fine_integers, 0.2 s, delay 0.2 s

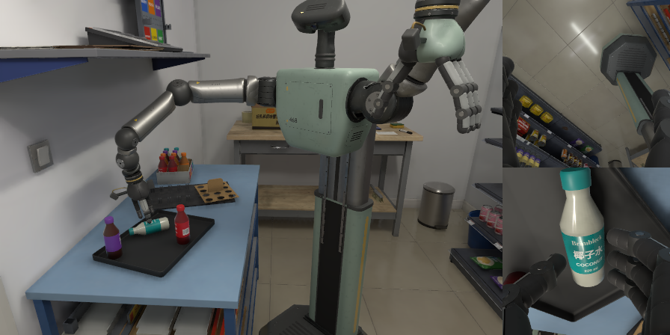R 551 -403 79, -17 3 -98, -23 -97 1, 40, tips 0 -29 145, 23 28 147, 0 28 147, -23 28 147. L 386 457 541, 0 0 -100, 0 -100 0, 126, tips 0 76 145, 23 -74 147, 0 -74 147, -23 -74 147. Base. Camera 951 687 636, -61 -72 -32, -76 65 -1
55083,-40342,7866,-30992,3591,2723,3977,0,-2904,14511,2303,2805,14666,0,2843,14672,-2303,2846,14688,38619,45667,54094,-31407,-2,-47,12610,0,7574,14486,2303,-7407,14654,0,-7407,14654,-2303,-7407,14654,0,0,0

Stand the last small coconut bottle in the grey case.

54708,-40033,6152,-30812,3369,3297,6829,0,-4378,14509,2303,4179,14666,0,4225,14672,-2303,4218,14685,38543,45682,54109,-31411,-3,-55,12610,0,7574,14486,2303,-7407,14654,0,-7407,14654,-2303,-7407,14654,-10,-7,0
